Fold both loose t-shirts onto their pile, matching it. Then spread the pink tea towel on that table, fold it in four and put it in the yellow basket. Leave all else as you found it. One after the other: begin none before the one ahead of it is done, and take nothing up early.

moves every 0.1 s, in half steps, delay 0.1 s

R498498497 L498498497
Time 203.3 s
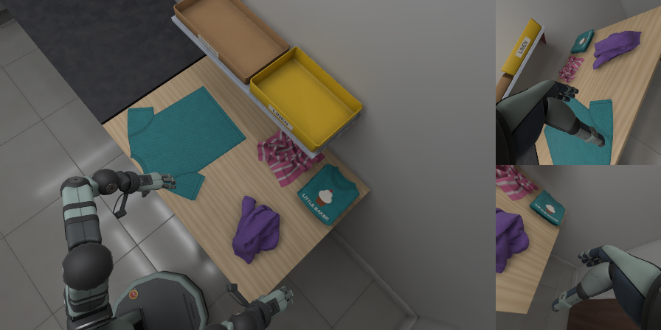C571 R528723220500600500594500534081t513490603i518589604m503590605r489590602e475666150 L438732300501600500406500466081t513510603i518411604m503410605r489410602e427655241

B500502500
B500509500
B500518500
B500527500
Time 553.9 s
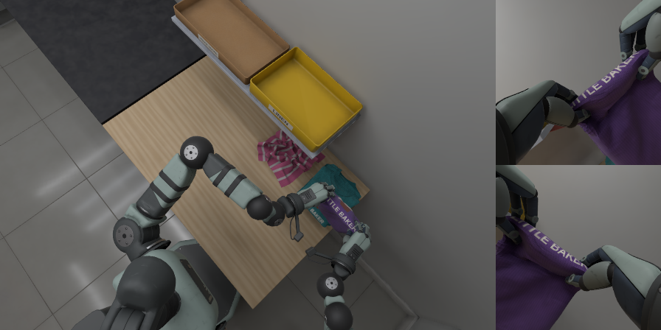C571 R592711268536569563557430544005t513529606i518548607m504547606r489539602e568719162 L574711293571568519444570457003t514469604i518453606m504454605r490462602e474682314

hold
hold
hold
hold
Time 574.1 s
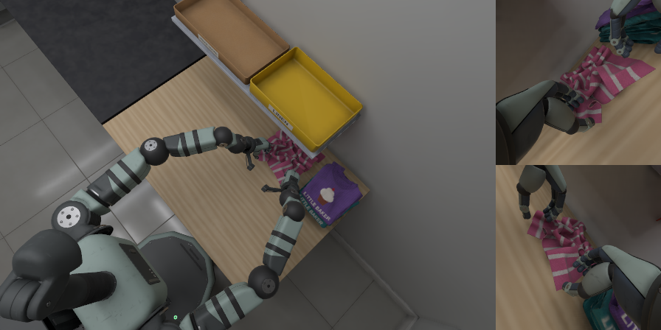C571 R552771320490599512547494588031t513518604i518561605m503562605r489563602e522721229 L529771350512599491417505444032t513483605i517439605m503438605r490437602e435717328

Rm500501500 Lm500499500
R498502501m500499500 L498504501501494502500
R499510506 L502510506501484502500m500501500
R502516509499500498500i500499500r500499500 L505516509500476500500r500501500
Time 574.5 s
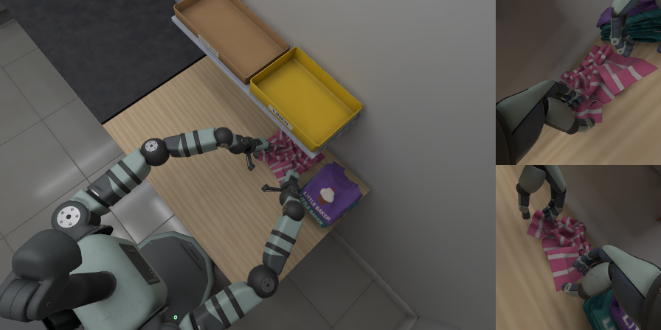C571 R553773321490599511547494588033t513516604i518563605m503562605r489563602e521722230 L530773351512599493422505438034t512484605i517438605m503438605r490437602e437718326

R503520510 L505522509500474500500
R502520509t500501500 L503524508500476500500t500499500i500501500
R501524504500500500500 L504524505500478500500
R500526503 L502524503502484499500
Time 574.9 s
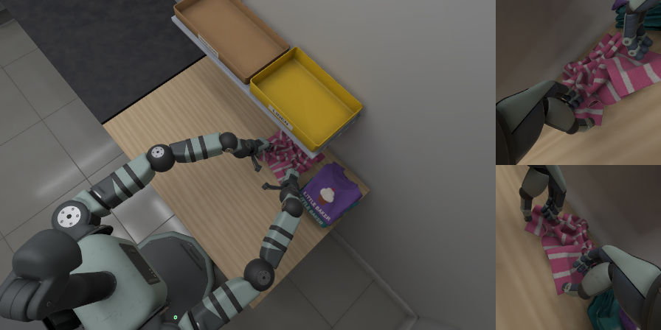C571 R554778323490599511547495588032t513517604i518562605m503562605r490562602e518723235 L532778353514599494434505425032t513483605i517438605m503438605r490438602e442720321

R501528502500500500500 L500528500
R499522498 L497524500
R496510498
hold
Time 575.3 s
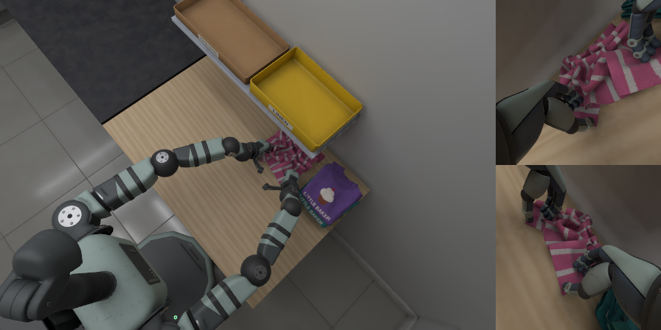C571 R554782324490599511547495588032t513517604i518562605m503562605r490562602e517724237 L532782354514599495435506424032t513483605i517439605m503438605r490438602e443722319

hold
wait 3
R496498495 L495498497
R495496494
hold
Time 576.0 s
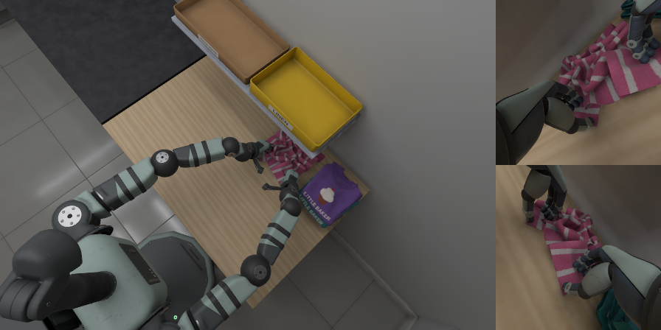C571 R554782324490599511547495588032t513517604i518562605m503562605r490562602e517724236 L532782353514599495435506424032t513483605i517439605m503438605r490438602e443722320

hold
hold
R496500498 L496500498
R496504498 L496502498
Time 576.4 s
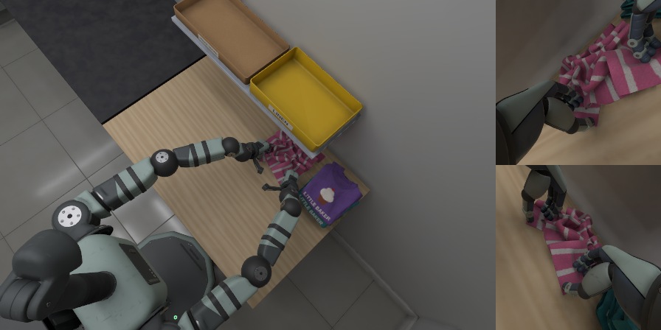C571 R554782324490599511547495588032t513517604i518562605m503562605r490562602e517724236 L532782353514599495435506424032t513483605i517439605m503438605r490438602e443722320

R495504497 L496504495
R495506497 L496506495
R496506498
R496506498
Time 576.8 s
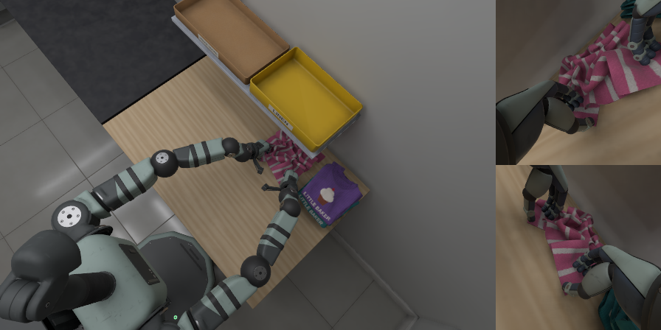C571 R554783324490599511547495588032t512517604i518562605m503562605r490562602e517725237 L532782353514599495435506424031t512482604i517439605m503438605r490438602e443723319

R496508498t500499500
Lt501501500
L499508498
hold
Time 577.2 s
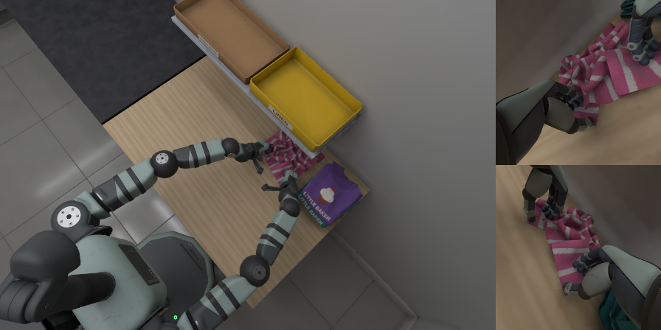C571 R554783324490599511547495588032t512517604i518562605m503562605r490562602e516725237 L532782353514599495435506424032t512483604i517439605m503438605r490438602e443723319

L496506498t501501500
hold
Rt501499501
hold
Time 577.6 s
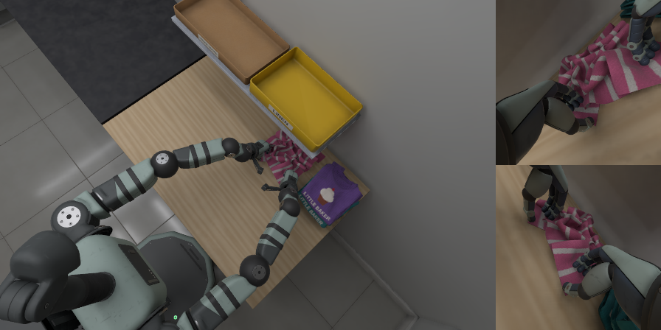C571 R554783324490599511547495588032t512517605i518562605m503562605r490562602e516725237 L532782353514599495435506424032t513482605i517439605m503438605r490438602e443723319

Rt501499501 Lt501502501
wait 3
Rt500501500r500498500
R497508500t501506499i500497500m500499500r500494500
Rt501511498i500494499m500498500r500495500
Rt501515496i500492498m500497499 Lt501503500
Rt501518495i500490498m500494499r500498500
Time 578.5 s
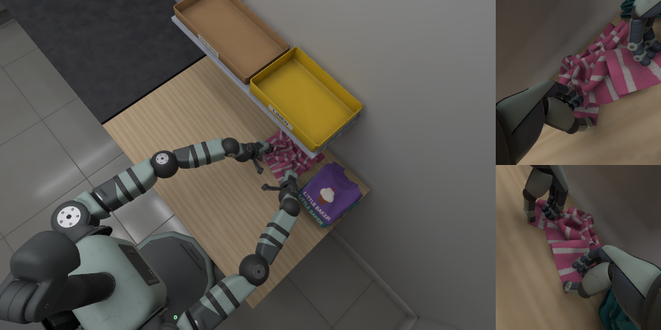C571 R554783324490599511547495588022t513524603i517557605m504561605r490557602e516725238 L532782353514599495435506424032t513483605i517439605m503438605r490438602e443723319

Rt501512497r500498500
R498504497t500504499i500497500r500497500
R498506497t499484505i500508502m500502502r500503500
Rt499485504i500507502m500501502r500503501
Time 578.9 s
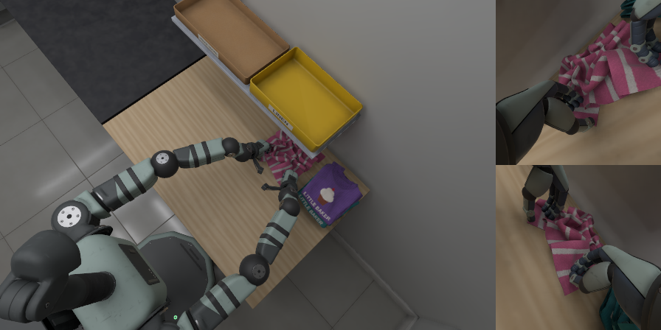C571 R554784324491599511547495588003t514537600i518550604m504555604r490555602e516725238 L532782353514599495435506424032t513483604i517439605m503438605r490438602e443723319

hold
R498508497t499495501i500499500m500499501r500499500
Rt500501501m500501501r500495500
Rt500506499i500496499m500501500r500495500 Lt500502501
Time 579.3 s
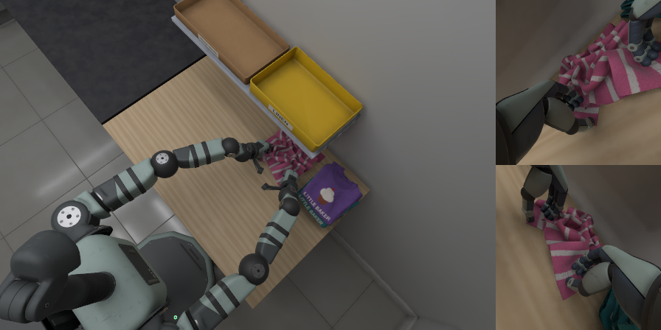C571 R554783325491599511547494588015t513527604i518555605m504554605r490555602e515725238 L532782353514599495435506424032t513483604i517439605m503438605r490438602e443723319

Rt500510498i500495499m500499500r500496500
Rt501514495i500492498m500497499r500497500
Rt501512496i500493498m500496499
R496508495t502513494i500491497m500495499r500497500
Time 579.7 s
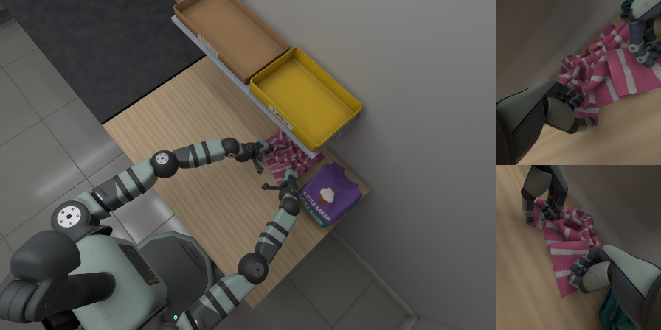C571 R554784325491599511547494588000t514539600i518548603m504552604r490551602e515725239 L532782353514599495435506424032t513483605i517439605m503438605r490438602e443723319

R498508497t501509496m500496499
Rt499488505i500504502m500503502r500499500 L498508497
R496508495i500501502m500501502
Rt500496502i499500500m500501501r500498501
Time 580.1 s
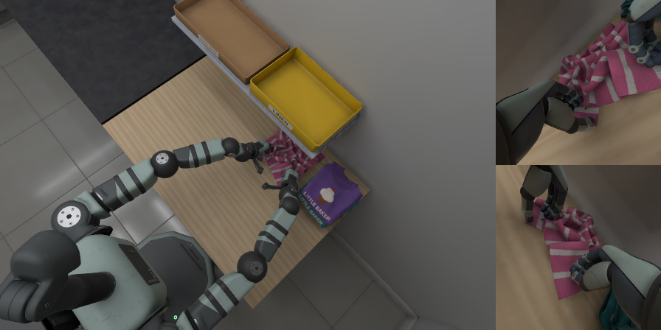C571 R554784325491599511547494588003t513534603i518550605m504549604r490549601e514724240 L532782353514599495435506424032t513483605i517439605m503438605r490438602e443723319

Rt500495501i499500500m500502501r500501501
Rt500497501i500499500r500499500
Rt500502500i500498500m500501501r500497500
Rt500506498i500495498m500500501
Rt500507498
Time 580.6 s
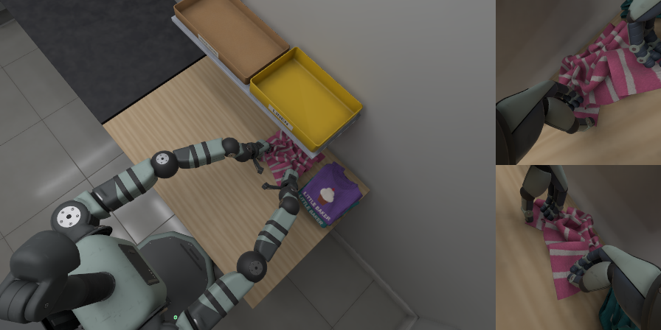C571 R554784325491599511547494588001t513535603i517548605m504549604r490547602e514724240 L532782353514599495435506424032t513483605i517439605m503438605r490438602e444723319

Rt501510496i500494498m500498500
R496508495t502512495i500493498m500498499
R498500497500500500500t500493503i500503502m500502502r500503501 L499500498t500502500
Rt500493503i500502501m500503502r500502501
